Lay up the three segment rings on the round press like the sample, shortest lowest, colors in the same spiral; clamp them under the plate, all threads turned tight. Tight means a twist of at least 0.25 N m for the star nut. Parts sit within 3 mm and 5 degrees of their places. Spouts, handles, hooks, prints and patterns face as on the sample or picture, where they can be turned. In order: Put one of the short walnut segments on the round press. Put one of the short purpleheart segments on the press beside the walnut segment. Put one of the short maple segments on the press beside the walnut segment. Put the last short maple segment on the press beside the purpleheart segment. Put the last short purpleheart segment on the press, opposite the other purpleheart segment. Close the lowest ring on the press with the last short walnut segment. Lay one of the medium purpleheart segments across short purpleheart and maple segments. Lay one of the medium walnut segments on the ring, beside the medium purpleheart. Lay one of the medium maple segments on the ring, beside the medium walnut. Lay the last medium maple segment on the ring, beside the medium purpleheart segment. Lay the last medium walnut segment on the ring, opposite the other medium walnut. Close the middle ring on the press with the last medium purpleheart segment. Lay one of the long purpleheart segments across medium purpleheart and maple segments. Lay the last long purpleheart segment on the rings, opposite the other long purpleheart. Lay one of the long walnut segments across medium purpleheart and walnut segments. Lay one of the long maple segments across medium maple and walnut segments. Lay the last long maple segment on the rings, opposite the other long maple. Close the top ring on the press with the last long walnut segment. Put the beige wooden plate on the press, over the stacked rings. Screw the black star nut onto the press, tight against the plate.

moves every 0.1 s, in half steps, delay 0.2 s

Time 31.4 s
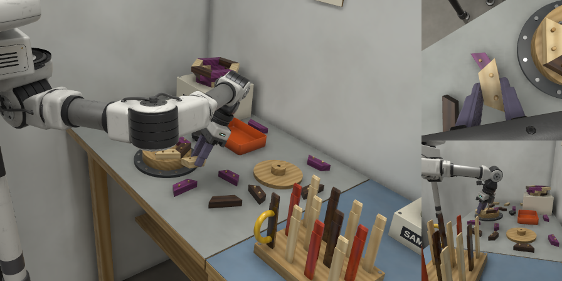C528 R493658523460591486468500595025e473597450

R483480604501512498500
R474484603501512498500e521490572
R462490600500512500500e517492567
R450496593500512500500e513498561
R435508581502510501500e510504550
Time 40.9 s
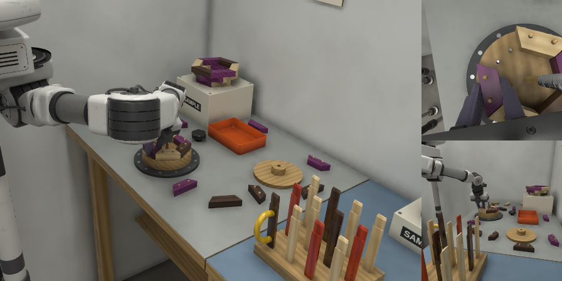C528 R461667546474590535581500559025e466589441

hold
hold
hold
R500500500500500500512
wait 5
R503488499498500499500
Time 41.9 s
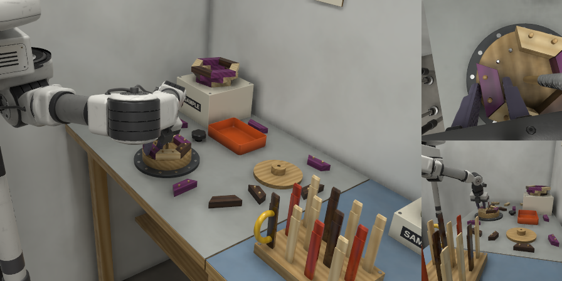C528 R461667546474590535581500559037e465590440

R506458497494502495500
R522434489487504491500
R554432474481508485500e486446506
R586450461475510483513e492470503
R604476452473510482500e503492508
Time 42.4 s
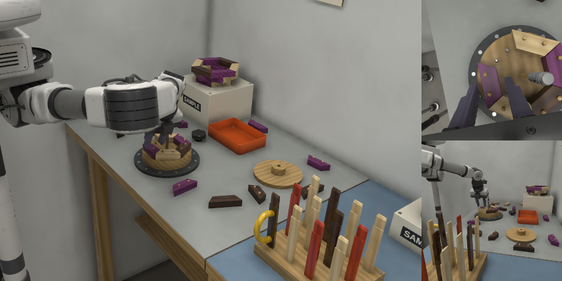C528 R463659545478593530581500558037e464583441

R612496450472510481500e511504513
R613510448471510483500e516498522
R613518448471510483500e519500528
R610524449471510483500e524514528
R610526449469510482500e526516532
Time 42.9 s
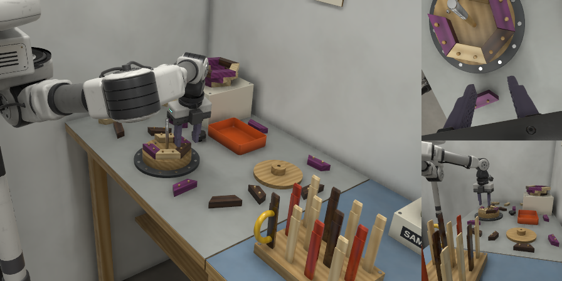C528 R489653533495600508586500550050e465579444

R608530448469510482500e526504541
R605532449468510483500
R605532449470510484500
R601532453472510485500
R587534457472508488500
